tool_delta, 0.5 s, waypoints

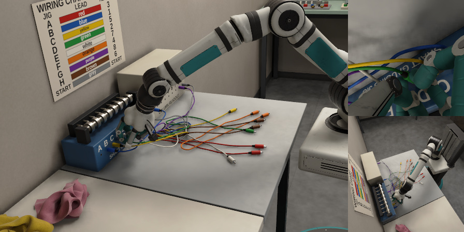R -200 615 1111, -46 87 20, -79 -50 35, 18, tips 0 28 100, 26 -8 108, 11 5 141, -11 4 141, -26 -9 108. Camera 666, -3 43 90, 100 8 0

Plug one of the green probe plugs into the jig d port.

R500511505493507505484i500500500m482497490r516497491l500500501
